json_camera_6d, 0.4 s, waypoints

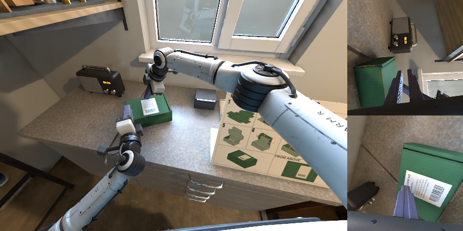R -141 -98 632, -43 39 82, 28 91 -30, 0. L -201 -25 534, -31 -63 71, -8 -73 -68, 14. Base. Head -5 47. Camera 502, 0 -68 -73
{"right": {"position": [-0.141, -0.098, 0.632], "rotation": [0.862, -0.100, 0.498, 0.277, 0.914, -0.296], "gripper": 0.000}, "left": {"position": [-0.201, -0.025, 0.534], "rotation": [-0.947, 0.271, -0.171, -0.085, -0.727, -0.682], "gripper": 0.014}, "base": [0.000, 0.000, 0.000], "head": [-0.082, 0.820]}

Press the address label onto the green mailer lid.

{"right": {"position": [-0.133, -0.068, 0.623], "rotation": [0.864, -0.095, 0.494, 0.271, 0.915, -0.299], "gripper": 0.000}, "left": {"position": [-0.200, -0.025, 0.536], "rotation": [-0.951, 0.264, -0.159, -0.088, -0.727, -0.681], "gripper": 0.014}, "base": [0.000, 0.000, -0.001], "head": [-0.082, 0.819]}
